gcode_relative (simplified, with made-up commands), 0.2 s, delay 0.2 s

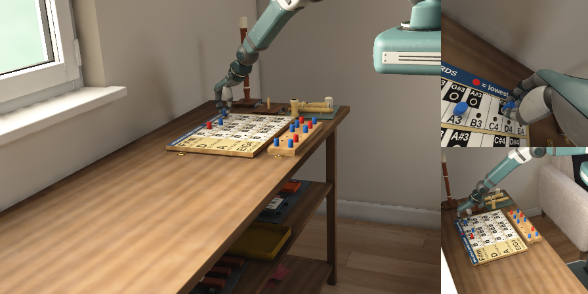R 770 -205 830, 0 0 -100, 95 -30 0, 7, tips 15 36 124, 24 59 125, 6 57 125. Base. Camera -202 1444 1318, 49 -81 -31, -86 -50 -7

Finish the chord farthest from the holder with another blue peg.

G91 G1 X0.0 Y-0.1 Z-3.2 A0.0 B0.0 C0.0 S0.0
